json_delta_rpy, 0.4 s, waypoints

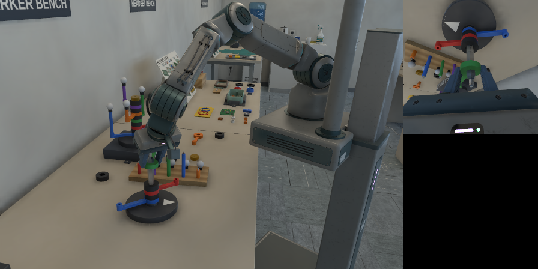R 251 598 155, 47 -16 -87, 30 96 -1, 37. Base. Camera -360 1142 563, 58 -72 -37, -77 -63 3

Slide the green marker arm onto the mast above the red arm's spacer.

{"arm": {"position": {"x": 0.7, "y": -0.8, "z": -49.9}, "grip": 0.25}, "base": {"forward": 0.6, "left": 0.0, "turn_left": 0.0}}
